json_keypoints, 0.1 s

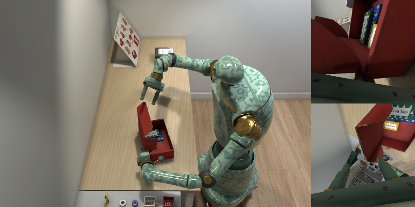R 567 -55 301, 46 64 -61, -77 -5 -63, 69. L 628 94 58, 7 -95 -30, -1 30 -95, 0. Base. Camera 682 1051 1389, -10 -70 -71, -99 16 -2
{"right": {"points": [511.7, -132.5, 374.3, 600.9, -52.8, 329.0, 532.6, -57.3, 272.9]}, "left": {"points": [619.8, 208.5, 93.9, 627.8, 97.4, 48.1, 628.0, 91.4, 67.2]}, "base": [0.0, 0.0, 0.000]}

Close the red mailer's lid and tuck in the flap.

{"right": {"points": [546.7, -83.1, 415.6, 625.0, -17.8, 338.4, 544.2, -23.3, 302.5]}, "left": {"points": [620.1, 209.7, 92.9, 628.0, 98.6, 47.2, 628.2, 92.6, 66.3]}, "base": [0.0, 0.1, 0.000]}
